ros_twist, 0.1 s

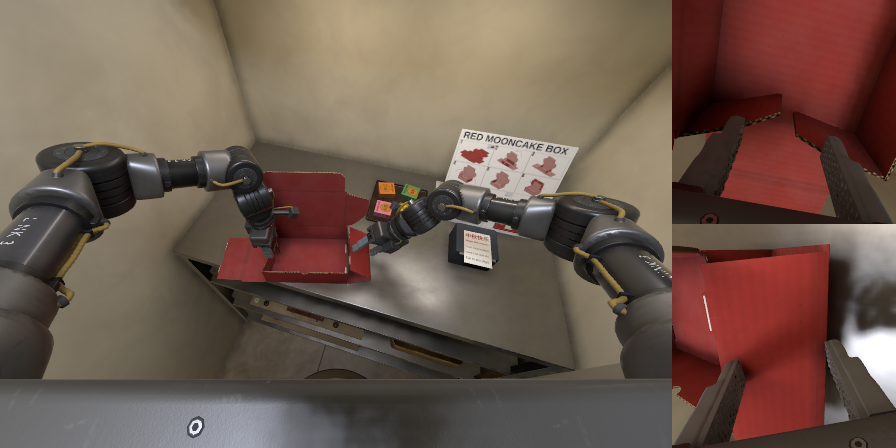R 511 -88 914, 1 59 -81, 16 -80 -58, 62. L 520 190 931, 1 0 -100, -100 2 -1, 59. Base. Head 0 54. Camera 121 -2 1592, 58 0 -81, 0 -100 0

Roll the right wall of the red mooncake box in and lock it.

right_twist: {linear: {x: 0.000, y: 0.098, z: 0.054}, angular: {x: -0.38, y: 0.00, z: -0.05}}
right_gripper: {position: 0.062}
left_twist: {linear: {x: 0.000, y: 0.000, z: 0.000}, angular: {x: 0.00, y: 0.00, z: 0.00}}
left_gripper: {position: 0.060}
cmd_vel: {linear: {x: 0.000, y: 0.000}, angular: {z: 0.00}}
head: {pan: 0.00, tilt: 0.00}
